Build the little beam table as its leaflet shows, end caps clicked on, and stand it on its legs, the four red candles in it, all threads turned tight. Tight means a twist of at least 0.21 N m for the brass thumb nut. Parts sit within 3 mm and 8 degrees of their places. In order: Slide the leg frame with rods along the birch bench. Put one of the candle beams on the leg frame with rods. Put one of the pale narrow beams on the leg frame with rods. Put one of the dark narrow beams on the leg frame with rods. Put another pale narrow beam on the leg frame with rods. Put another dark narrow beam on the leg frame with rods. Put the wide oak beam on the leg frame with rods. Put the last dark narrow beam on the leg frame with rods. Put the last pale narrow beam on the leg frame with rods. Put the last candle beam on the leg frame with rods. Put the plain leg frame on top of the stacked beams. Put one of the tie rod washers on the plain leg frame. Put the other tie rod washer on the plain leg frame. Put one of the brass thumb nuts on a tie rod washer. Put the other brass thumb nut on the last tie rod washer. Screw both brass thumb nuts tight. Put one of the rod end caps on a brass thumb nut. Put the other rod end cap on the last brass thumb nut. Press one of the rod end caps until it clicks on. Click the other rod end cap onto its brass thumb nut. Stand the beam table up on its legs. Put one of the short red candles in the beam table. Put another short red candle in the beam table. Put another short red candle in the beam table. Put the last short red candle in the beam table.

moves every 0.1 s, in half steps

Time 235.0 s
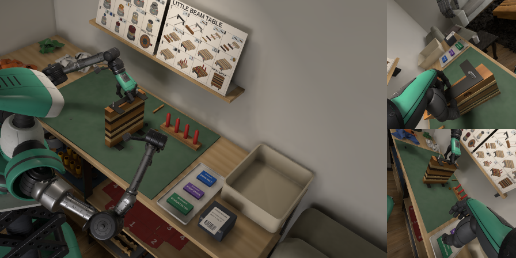C542 R500783518499600498502502600052t515513624i521580626m504580626r487581621l473583609e463788439 L463796615500600503423498563022t516479607i517429608m506456565r490458557l478459552e369789640

Lm500500506r500501504l501502505
Li500499500m500500506r500501507l501501504
Lt500499500i500502500r500501505l500500502
Lr500502503l500500502
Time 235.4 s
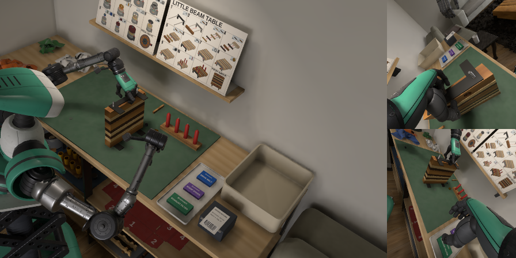C542 R500783518499600498502502600052t515513624i521580626m504580626r487581621l473583609e463788439 L463796615500600503423498563024t517479606i516425607m506456573r490459564l479461557e369789640

Li500502500m500500501r500500502l500500502
Lr500500501l501501503
hold
L496492500t500496500i500505500
L496478500
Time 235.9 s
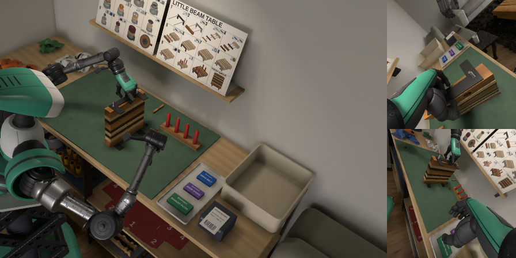C542 R500783518499600498502502600052t515513624i521580626m504580626r487581621l473583609e463788439 L463796615500600503423498563021t517478606i517428607m506456574r490460566l479461559e369789640

L492470502t501496500i501505500
L484470507
L462484524496498502500t500498500
L434496545492496505500t499500500
